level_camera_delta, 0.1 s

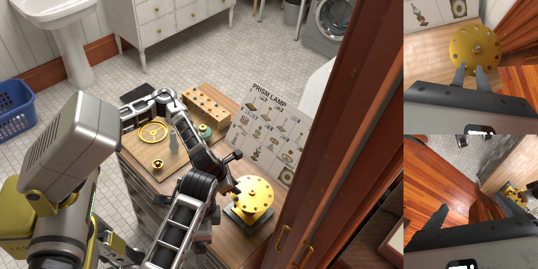R -8 753 343, 0 100 0, -5 0 100, 110. L 111 966 610, 51 85 11, 22 0 -98, 25. Base. Camera 1151, 0 75 66, 100 0 0

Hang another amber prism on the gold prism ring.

R500500501500500500500 L490499561500500504500 B500500500
